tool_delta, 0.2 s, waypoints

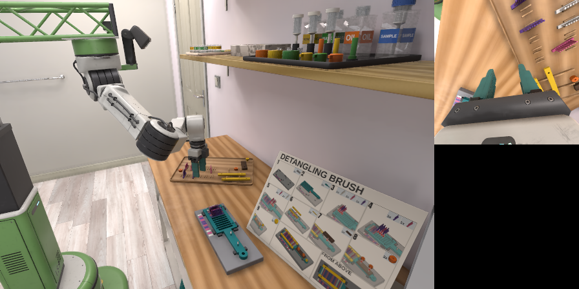R -100 536 980, 0 100 -1, 42 1 91, 50. Base. Camera 620, -1 38 92, 100 4 0

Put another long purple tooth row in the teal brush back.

R557562506499500482500 B500501500
